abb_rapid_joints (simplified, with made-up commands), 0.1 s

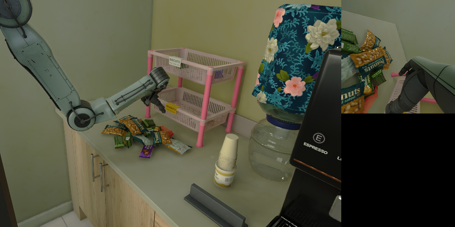R joints 30 19 100 48 -100 -108, 625 -137 157, 55 -7 -83, 12 99 0, 64, tips 19 -1 148, 20 113 150, 8 53 90, -13 48 80. Torso joints 751. Base. Camera -292 -818 632, 77 49 -40, 56 -82 8
MoveAbsJ [30.3,19.3,100.1,47.5,-100.2,-107.7], v10, fine, tool0;
g_MoveTo 64.4;
Set_thumb [19.0,-0.9,148.4];
Set_index [19.7,112.7,150.3];
Set_middle [8.1,52.6,89.5];
Set_ring [-13.3,48.4,79.6];
Set_torso [751.4];
Set_base [0.0,0.0,0.0];

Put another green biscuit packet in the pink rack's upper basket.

MoveAbsJ [27.4,23.2,92.6,46.2,-105.1,-108.2], v300, fine, tool0;
g_MoveTo 64.5;
Set_thumb [19.0,-0.8,148.5];
Set_index [19.6,112.1,150.3];
Set_middle [7.9,52.1,89.1];
Set_ring [-13.3,48.2,79.3];
